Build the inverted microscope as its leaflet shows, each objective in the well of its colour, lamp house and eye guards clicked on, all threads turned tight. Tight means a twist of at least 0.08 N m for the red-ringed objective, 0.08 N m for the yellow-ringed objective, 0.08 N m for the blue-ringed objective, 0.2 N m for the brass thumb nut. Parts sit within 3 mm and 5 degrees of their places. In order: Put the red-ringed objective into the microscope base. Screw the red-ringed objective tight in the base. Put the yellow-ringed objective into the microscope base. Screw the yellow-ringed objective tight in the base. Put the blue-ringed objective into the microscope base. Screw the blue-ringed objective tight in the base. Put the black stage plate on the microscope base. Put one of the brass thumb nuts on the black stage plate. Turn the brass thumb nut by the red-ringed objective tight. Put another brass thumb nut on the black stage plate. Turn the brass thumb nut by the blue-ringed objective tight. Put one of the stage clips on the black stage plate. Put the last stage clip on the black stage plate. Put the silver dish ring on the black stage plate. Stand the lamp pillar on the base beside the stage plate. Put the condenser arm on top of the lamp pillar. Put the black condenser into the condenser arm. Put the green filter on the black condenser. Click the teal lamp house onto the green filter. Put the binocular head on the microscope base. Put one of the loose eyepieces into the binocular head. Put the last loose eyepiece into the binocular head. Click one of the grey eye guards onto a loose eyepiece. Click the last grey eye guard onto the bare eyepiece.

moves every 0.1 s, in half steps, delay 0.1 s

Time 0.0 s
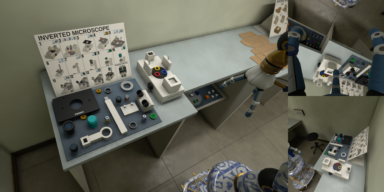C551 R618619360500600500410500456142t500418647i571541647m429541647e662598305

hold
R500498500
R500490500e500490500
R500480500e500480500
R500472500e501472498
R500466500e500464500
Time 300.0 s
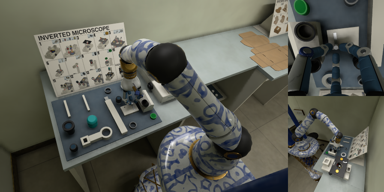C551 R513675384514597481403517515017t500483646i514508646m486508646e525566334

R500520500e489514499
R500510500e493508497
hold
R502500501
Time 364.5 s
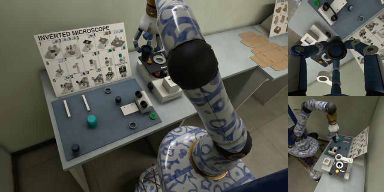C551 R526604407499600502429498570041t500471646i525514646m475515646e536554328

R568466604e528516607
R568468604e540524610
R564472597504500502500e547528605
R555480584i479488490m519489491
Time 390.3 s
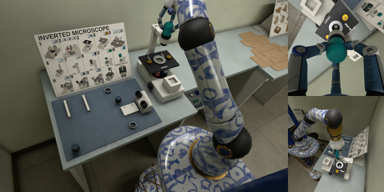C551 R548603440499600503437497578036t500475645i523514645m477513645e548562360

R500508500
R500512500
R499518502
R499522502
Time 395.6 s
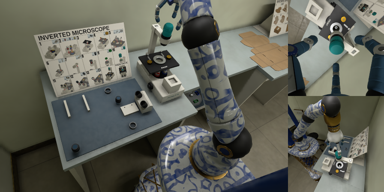C551 R544589431500600503450497586089t500448647i546527647m455526647e548556353

R463488384497550501500e462462380
R462498380497554501500e464472376
R462506380497558501500e470482379
R464516381496562500500e470496383
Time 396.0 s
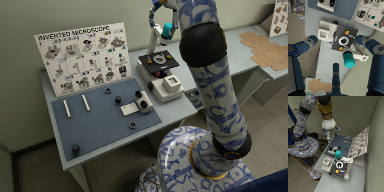C551 R536588405499600503489497599089t500448647i546527647m454526647e541549326

R468542396496562500500e461516397
R476578422496564498500
R485606453496564498500
R493618481498562499500
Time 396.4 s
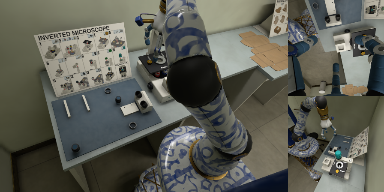C551 R531600389500600502531498595089t500448647i546527647m454526647e534553309

R499622497498562499500e444564493
R502624501497560501500e444568502
R502624501500554500500e449568504
R501624498500550500500e456564503
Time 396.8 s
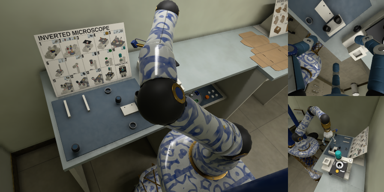C551 R530631387500600500574500567089t500448647i546527647m454526647e518571307

R501616498500544500500e464560505
R503604499500536500500e471556508
R501584498500526500500e479546507
R500562500500514500500
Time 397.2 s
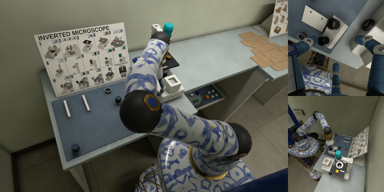C551 R530655387500600500590500544089t500448647i546527647m454526647e512583308

R500538500500506500500
R501514498
hold
R500498500
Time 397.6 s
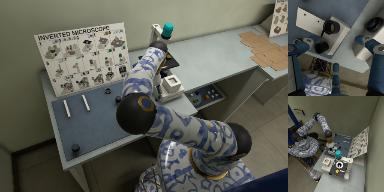C551 R531660387500600499591500541089t500448647i546527647m454526647e511585309

hold
hold
R499506502502500501500
R497512501
R497514501502498501500
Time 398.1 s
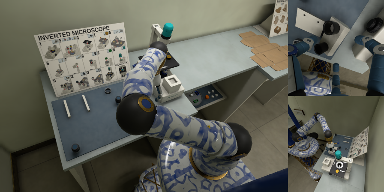C551 R530661387500600500591500541089t500448647i546527647m454526647e511586309

R500516500
R501524498500500500500
R500532500
R500536500e492522507
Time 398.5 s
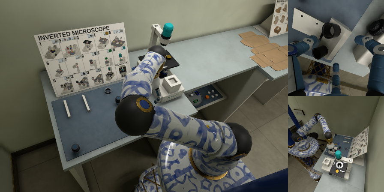C551 R530667387500600501591500542089t500448647i546527647m454526647e510588310

R502534501e491524505
R502534501
R500532500
R500522500
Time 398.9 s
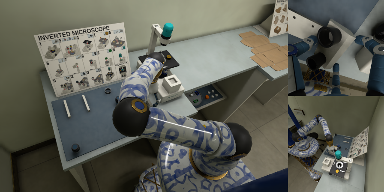C551 R530673387500600501591500542089t500448647i546527647m454526647e508591311

R500510500
R500504500
hold
hold
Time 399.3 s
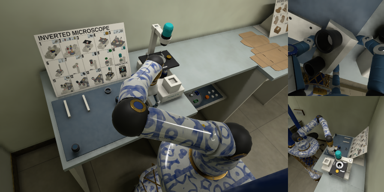C551 R530676387500600501591500542089t500448647i546527647m454526647e508593311

Rt500503500i498498500m502499500
Rt500508500i493496500m507496500
Rt500512500i490494500m510494500
Rt500512500i489494500m510494500
Rt500499500i490494500m510494500
Rt500506499i493495499m508495499
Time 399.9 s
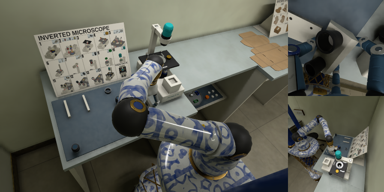C551 R530676387500600501591500542072t500455647i538522647m462522647e508593311

Rt500522494i477485492m524485491
Rt500538486i464477481m536477480
Rt500542482i463475476m537475476
Rt500546480i470473479m529472480
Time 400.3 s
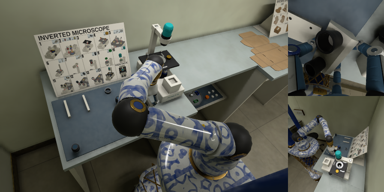C551 R530676387500600501591500542049t500456647i519519643m482519642e508593311

R500496500t500544482i476475481m524475481
R500492500i482476485m518475484
R500484500i484475485
R500462500500496500500i485476485m516476484
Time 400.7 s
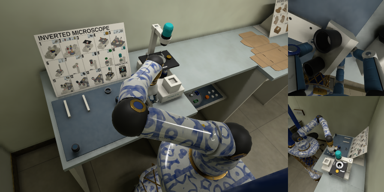C551 R530675387500600501591500542041t500456646i507519639m493519639e508592311

R500436500500486500500e511468492
R504406502500460500500e518452491
R509390504500432500500t500543483i486477486m515476486e529434494
R522400515500420500500e536428513
